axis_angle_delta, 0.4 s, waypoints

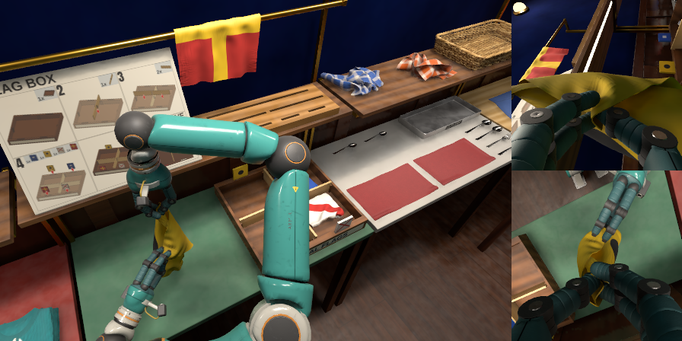R 413 -125 1181, 0 2 -100, 38 93 2, 0, tips 0 -5 146, 12 2 147, -12 7 147. L 394 -100 1023, 56 -78 28, 19 -21 -96, 0, tips 0 6 146, 12 -5 148, -12 -5 148. Base. Camera -103 -87 1795, 61 -35 -71, -49 -87 2

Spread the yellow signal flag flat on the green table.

right position: -0.4 0.0 -0.3; rotation: -0.02 0.03 -1.00 14.3; thumb: 0.0 1.2 -0.5; index: 0.0 -0.8 -0.4; middle: 0.0 -0.8 -0.3
left position: -0.5 3.0 0.8; rotation: 0.62 0.38 -0.69 13.1; thumb: 0.0 -1.4 -0.6; index: 0.0 1.2 -0.5; middle: 0.0 1.1 -0.4
base: 0.0 0.0 0.0
